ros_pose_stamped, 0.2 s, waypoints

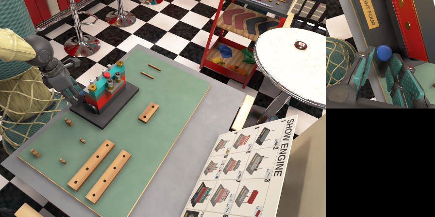R 526 91 68, 9 25 -96, 93 -36 0, 34. Base. Camera 1085 -102 724, -36 48 -80, 71 70 10
pose: {position: {x: 0.5263, y: 0.0905, z: 0.0676}, orientation: {x: -0.816, y: -0.562, z: -0.109, w: 0.075}}
gripper: {position: 0.0339}
base: {forward: 0.0000, left: 0.0000, turn_left: 0.000}

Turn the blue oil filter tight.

pose: {position: {x: 0.5324, y: 0.0897, z: 0.0676}, orientation: {x: -0.726, y: -0.675, z: -0.097, w: 0.090}}
gripper: {position: 0.0333}
base: {forward: 0.0001, left: 0.0000, turn_left: 0.000}
